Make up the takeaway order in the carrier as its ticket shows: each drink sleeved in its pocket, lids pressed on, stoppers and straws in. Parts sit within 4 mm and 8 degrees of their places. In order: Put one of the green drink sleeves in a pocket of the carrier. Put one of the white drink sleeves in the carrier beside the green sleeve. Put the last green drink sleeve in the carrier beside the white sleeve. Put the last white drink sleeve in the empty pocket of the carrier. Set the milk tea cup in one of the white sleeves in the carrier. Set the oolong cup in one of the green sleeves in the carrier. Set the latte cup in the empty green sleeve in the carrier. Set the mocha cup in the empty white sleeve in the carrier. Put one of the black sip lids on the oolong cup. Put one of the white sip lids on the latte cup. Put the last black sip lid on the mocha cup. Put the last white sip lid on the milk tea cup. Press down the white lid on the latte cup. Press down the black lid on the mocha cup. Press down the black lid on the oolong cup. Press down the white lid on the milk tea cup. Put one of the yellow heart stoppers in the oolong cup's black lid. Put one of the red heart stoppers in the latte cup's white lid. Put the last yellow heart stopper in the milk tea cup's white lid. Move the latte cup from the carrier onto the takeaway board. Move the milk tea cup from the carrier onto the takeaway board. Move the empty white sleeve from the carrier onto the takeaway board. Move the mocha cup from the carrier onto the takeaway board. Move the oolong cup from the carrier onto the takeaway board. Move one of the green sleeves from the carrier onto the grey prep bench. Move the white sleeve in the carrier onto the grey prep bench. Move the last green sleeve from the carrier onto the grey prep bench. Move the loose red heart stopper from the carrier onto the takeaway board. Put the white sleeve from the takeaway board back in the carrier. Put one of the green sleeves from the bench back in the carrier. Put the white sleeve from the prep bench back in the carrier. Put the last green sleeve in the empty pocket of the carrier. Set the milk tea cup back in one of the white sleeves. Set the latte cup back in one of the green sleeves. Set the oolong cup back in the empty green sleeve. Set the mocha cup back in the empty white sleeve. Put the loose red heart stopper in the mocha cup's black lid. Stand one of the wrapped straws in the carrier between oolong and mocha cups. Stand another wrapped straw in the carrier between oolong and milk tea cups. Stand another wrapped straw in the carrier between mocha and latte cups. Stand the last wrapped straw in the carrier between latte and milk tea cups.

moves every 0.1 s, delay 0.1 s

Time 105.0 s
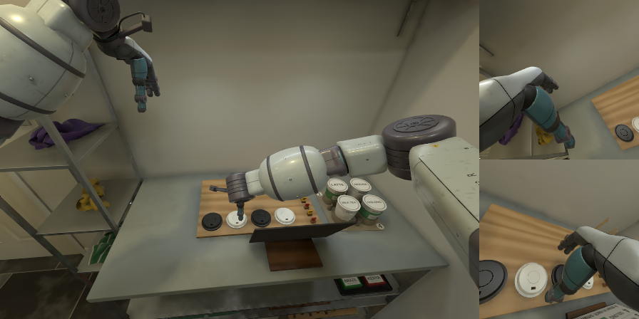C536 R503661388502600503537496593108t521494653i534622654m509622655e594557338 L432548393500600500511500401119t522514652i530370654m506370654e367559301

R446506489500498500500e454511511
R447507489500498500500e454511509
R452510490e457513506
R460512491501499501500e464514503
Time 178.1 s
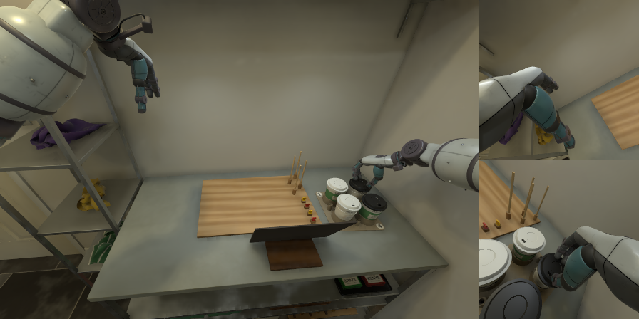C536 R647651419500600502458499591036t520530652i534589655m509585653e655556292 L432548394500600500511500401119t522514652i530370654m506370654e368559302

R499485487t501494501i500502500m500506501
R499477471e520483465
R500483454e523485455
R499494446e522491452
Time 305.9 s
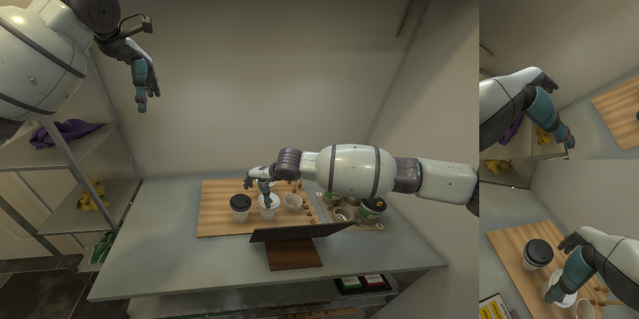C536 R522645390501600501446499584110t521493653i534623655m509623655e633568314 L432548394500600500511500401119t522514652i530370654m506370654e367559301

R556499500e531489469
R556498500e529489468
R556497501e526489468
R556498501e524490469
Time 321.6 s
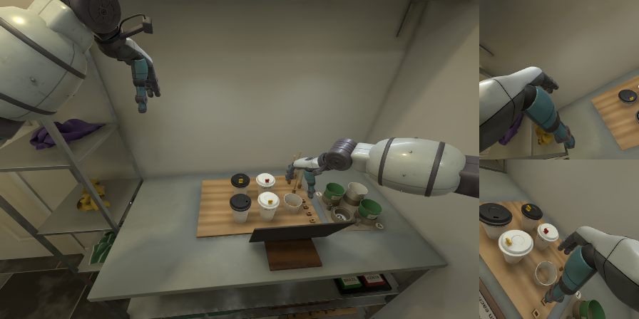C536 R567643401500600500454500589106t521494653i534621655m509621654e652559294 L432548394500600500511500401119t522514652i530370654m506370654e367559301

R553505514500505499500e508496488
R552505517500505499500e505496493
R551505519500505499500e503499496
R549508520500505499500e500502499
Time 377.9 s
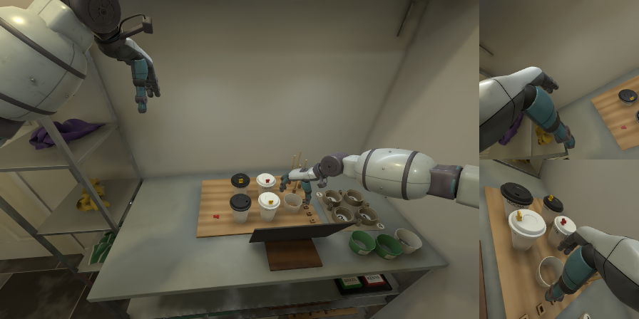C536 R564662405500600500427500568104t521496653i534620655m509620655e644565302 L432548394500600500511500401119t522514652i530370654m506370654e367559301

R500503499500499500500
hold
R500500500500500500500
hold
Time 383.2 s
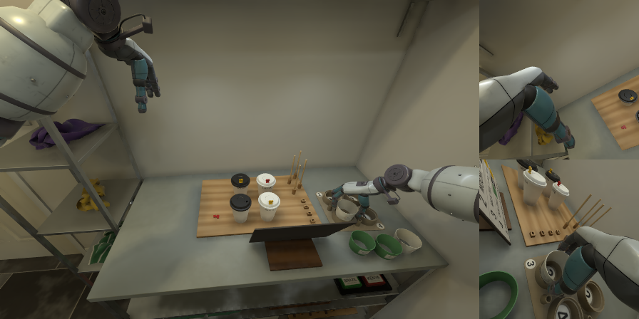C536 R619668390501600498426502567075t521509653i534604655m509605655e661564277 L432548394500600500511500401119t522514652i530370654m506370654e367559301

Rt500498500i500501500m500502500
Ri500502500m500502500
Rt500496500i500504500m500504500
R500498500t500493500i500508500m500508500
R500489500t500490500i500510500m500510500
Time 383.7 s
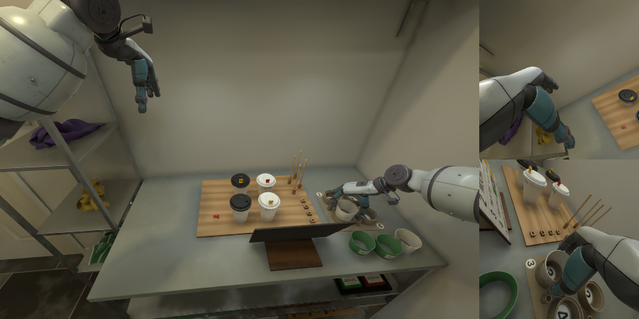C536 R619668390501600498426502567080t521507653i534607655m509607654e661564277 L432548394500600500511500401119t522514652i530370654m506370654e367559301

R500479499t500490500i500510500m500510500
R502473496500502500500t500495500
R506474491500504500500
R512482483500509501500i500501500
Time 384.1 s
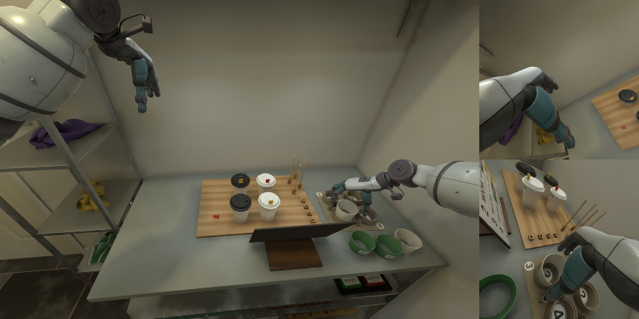C536 R619660389502600498426502568103t521496654i534619655m509619655e662561274 L432548394500600500511500401119t522514652i530370654m506370654e367559301

R518492474501514501500
R522499467501517500500
R524500464500519500500
R524501463500520500500
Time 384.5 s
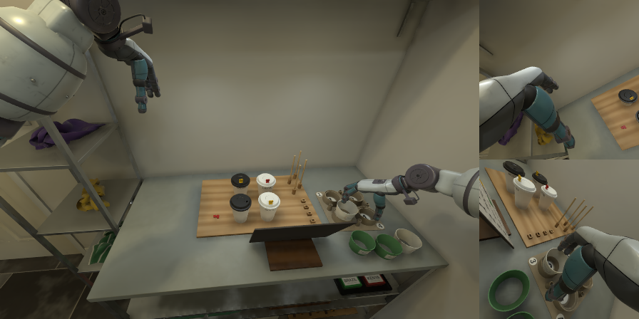C536 R627656379501600499441502580103t521496654i534620655m509620655e668555260 L432548394500600500511500401119t522514652i530370654m506370654e367559301

R524503463500520500500
R524505463500519500500
R524508464501519500500
R522515468501517500500e503493473
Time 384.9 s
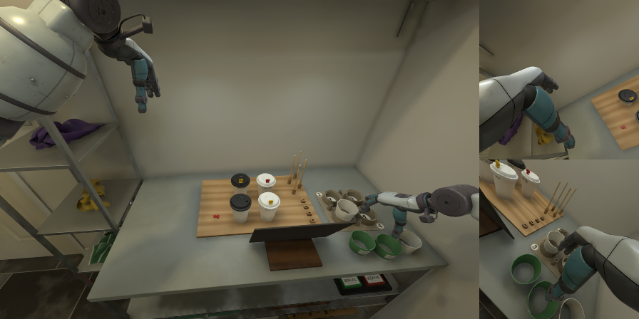C536 R637657363501600499467501594103t521496654i534620655m509620655e672549242 L432548394500600500511500401119t522514652i530370654m506370654e367559301

R517519474500514500500e502498481
R510520485500508500500
R504517495500503500500
R501514497
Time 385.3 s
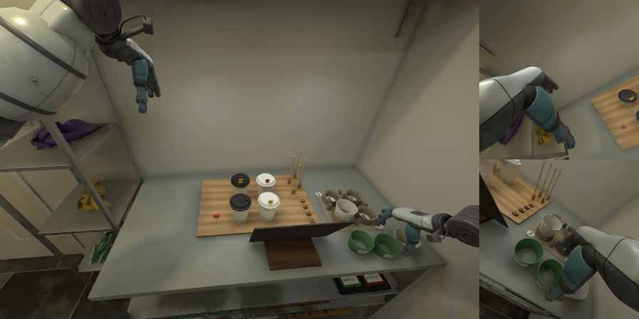C536 R645664354500600501487499599103t521496654i534620655m509620655e673548235 L431548395500600501511501401119t522514652i530370654m506370654e367559302

hold
hold
hold
hold
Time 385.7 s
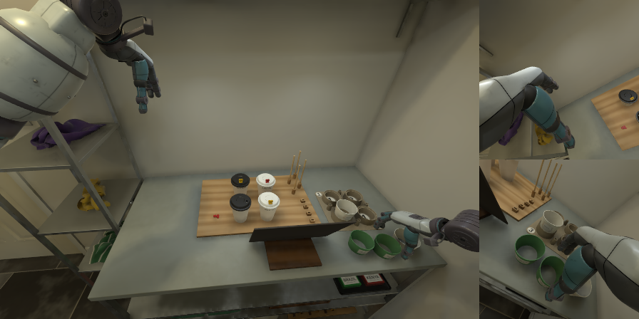C536 R645668353501600500487500599103t521496654i534620655m509620655e673548236 L431549395500600500511500401119t522514652i530370654m506370654e367559301

hold
R501514500i500499500m500498500
R502526500t500504500i500495500m500495500
R501525499t500507500i500492500m500492500
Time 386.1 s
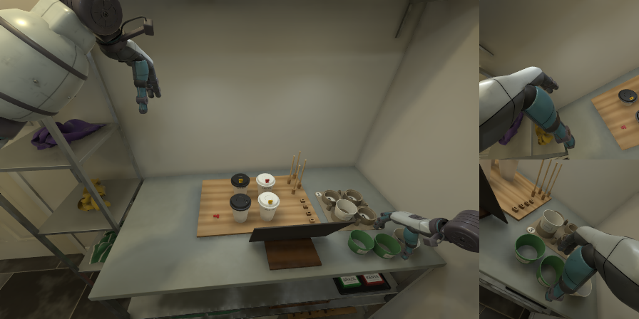C536 R645670353501600500487500599103t521496654i534620655m509619655e673549237 L431549395500600500511500401119t522514652i530370654m506370654e367560302

R501516500t500510500i500490500m500490500
R500507500t500510500i500495500m500495500
Rt500503500i500495500m500495500
Rt500502500
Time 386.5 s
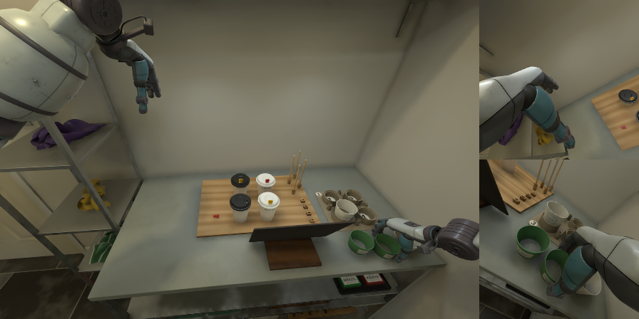C536 R645677353500600500487500599083t521506654i534610655m509609655e672551241 L431549395500600500511500401119t522514652i530370654m506370654e367560301

Rt500499500i500499500m500499500
Rt500504500i500499500m500498500
Rt500500499i500499500
Rt500499500m500499500
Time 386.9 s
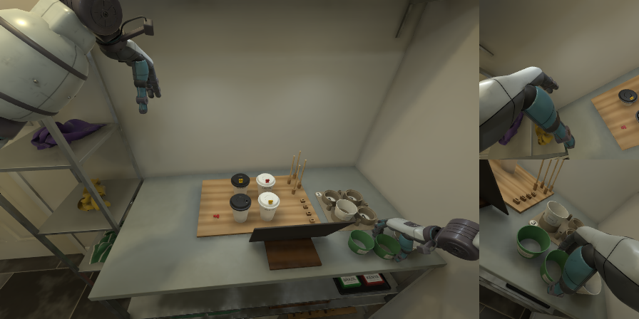C536 R645677353501600500487500599079t521508654i534607655m509607655e672551241 L431549395500600500511500401119t522514652i530370654m506370654e367560301

R500498500t500502500i500497500m500498500
R500491500t500508500i500495500m500496499
R500483502t500510500i500494500m500494499
R500478510
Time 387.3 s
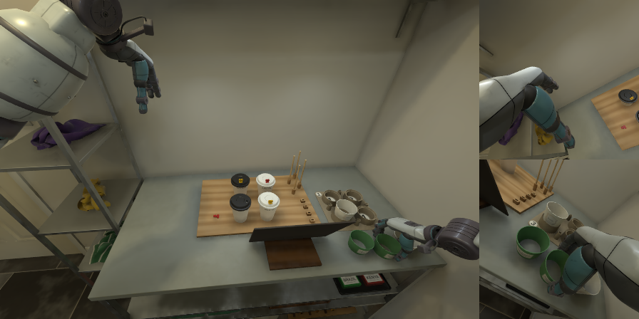C536 R646676353501600500487500599076t521509653i534606655m509605654e672550240 L431549395500600500511500401119t522514652i530370654m506370654e367560301

R501476521t501506500m500496500
R502480537t501504500i499497500m500498500
R502484549t500502500i499498500
R502487555t500501500i500499500m500499500
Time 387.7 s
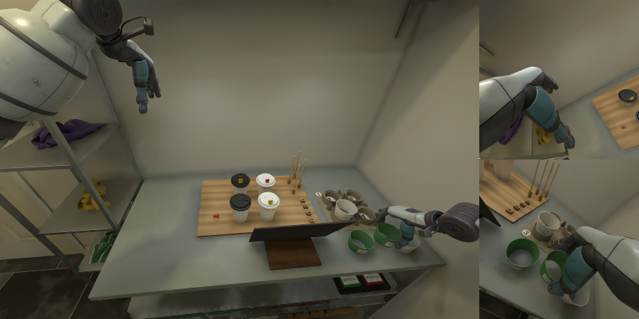C536 R646666362501600500487500599072t522511653i534604655m509603654e672550243 L431549395500600500511500401119t522514652i530370654m506370654e367560302

R503488555m501500500
R503492549t500501500
R502496540
R502504525t499500500
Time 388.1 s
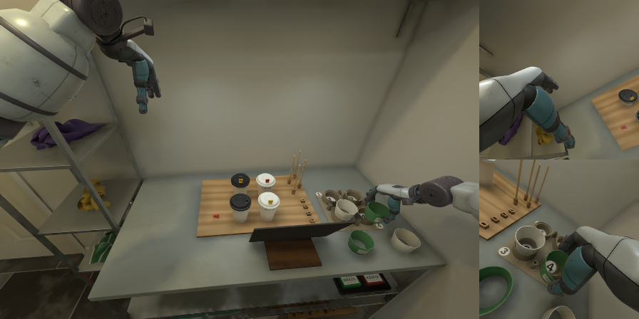C536 R647661384500600499487501599073t521510653i534604655m509603654e669555258 L431549395499600500511500401119t522514652i530370654m506370654e367560301

R502509513t500499500
R501508505i499500500
hold
R500500499t500501500
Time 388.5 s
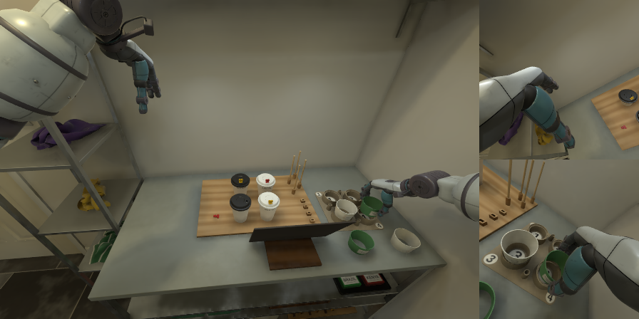C536 R647664392500600499487501599074t521509653i534604655m509603654e666558266 L431549395500600500511500401119t522514652i530370654m506370654e367560301

hold
Ri501500500
hold
hold
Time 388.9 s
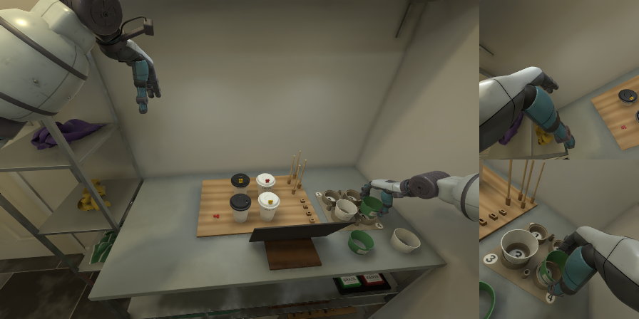C536 R647664392500600500487500599075t521509653i534604655m509603654e666558266 L431549395500600500511500401119t522514652i530370654m506370654e367560301

R499504500
R499507500501500499500
R499509500m499500500
R500508501
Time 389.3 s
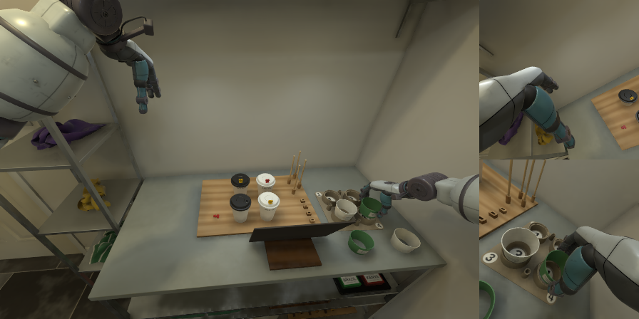C536 R647666392501600500487500599075t521509653i534604655m510603654e666559266 L431549395500600500511500401119t522514652i530370654m506370654e367560301

R500507501
R500506500
hold
hold
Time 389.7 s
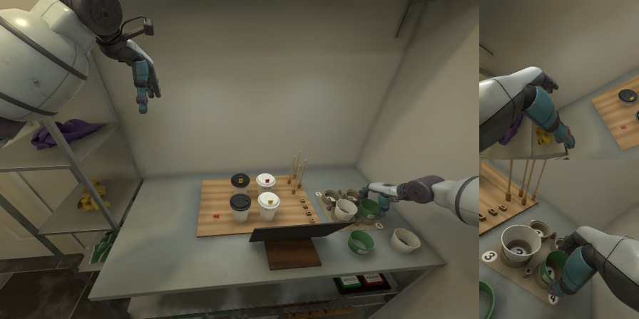C536 R647669392501600500487500599075t521509653i534604655m509604654e666560267 L431549395500600500511500401119t522514652i530370654m506370654e367560301

hold
hold
R500501500
R500502500t500501500
Rt500499500
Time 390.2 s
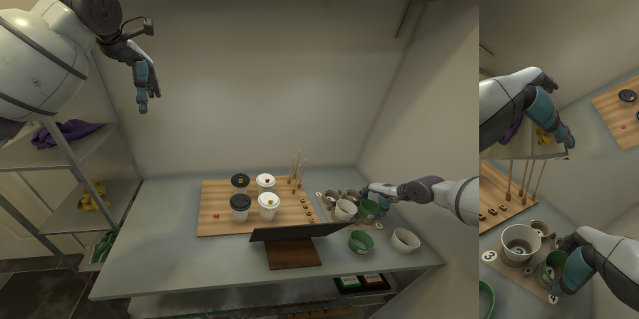C536 R647669392501600501487500599075t521509653i534604655m509604654e666560267 L431549395500600500511500401119t522514652i530370654m506370654e367560301

Ri500501500m500501500
Rt500498500i500502500m500502500
Rt500498500
Rt500496500i500504500m500504500
R500498500t500494500i500508500m500508500
R500490500t500491500i500510500m500511500
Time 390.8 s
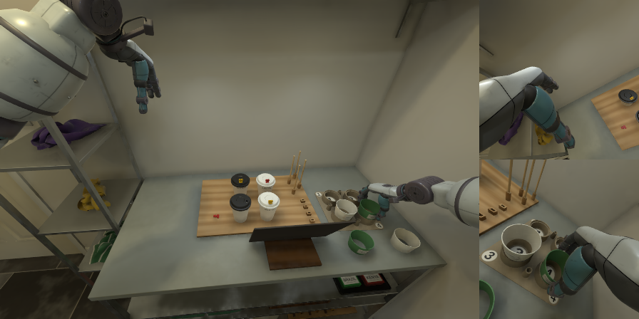C536 R647669392501600501487500599082t521505653i534608655m509607654e666560267 L431549395500600500511500401119t522514652i530370654m506370654e367560301

R501480500t500490500i500510500m500512500
R502474497500501500500t500494500
R503474493500503500500
R511481482500507500500
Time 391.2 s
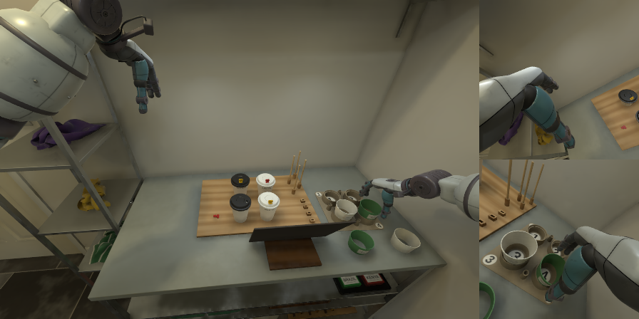C536 R648661391501600501489499599104t521495653i534619655m509620654e667558264 L431549395500600500511500401119t522514652i530370654m506370654e367560301

R518490471500511501500
R524499461500514501500
R527502456500516501500
R528506454499516500500e507490462 Le500500501
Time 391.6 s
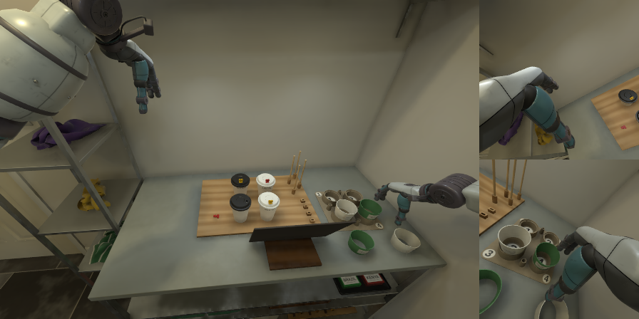C536 R656657378501600501506499600104t521495653i534619655m509620654e671553252 L431549395500600500511500401119t522514652i530370654m506370654e367560301

R526509457499516500500
R522516463500515500500
R516521472500510500500
R507521486499505501500
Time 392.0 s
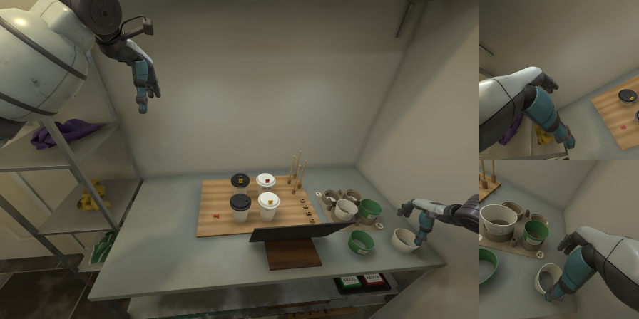C536 R667662361501600501528499596104t521495653i534619655m509620654e673549237 L431549395500600500511500401119t522514652i530370654m506370654e367560301

R504517496
R501510500
hold
hold
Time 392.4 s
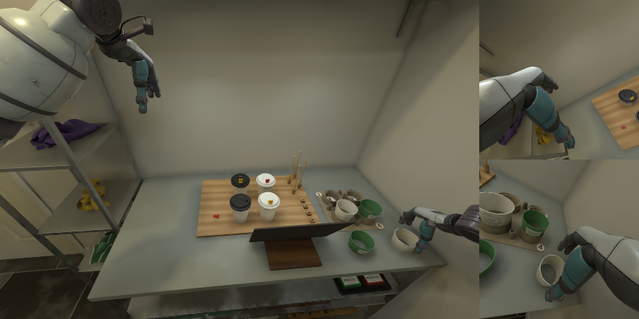C536 R668668358500600500531500595104t521495653i534619655m509620654e673549237 L431549394500600500511500401119t522514652i530370654m506370654e367559301

hold
hold
hold
R500514502500500499500t500501500i500499500m500498500
